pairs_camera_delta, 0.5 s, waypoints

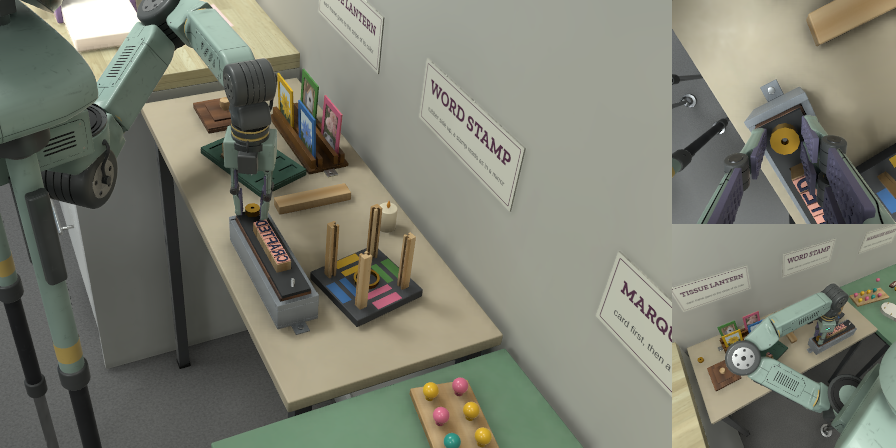R -149 -34 1463, -5 78 63, 100 7 -1, 33. Base. Camera 990, 5 -78 -63

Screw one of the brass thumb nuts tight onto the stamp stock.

position x=+1 y=+0 z=+1 rotation rx=+0.0 ry=-1.1 rz=-0.8 grip=-17 | base forward=+0 left=+0 turn_left=+0.0
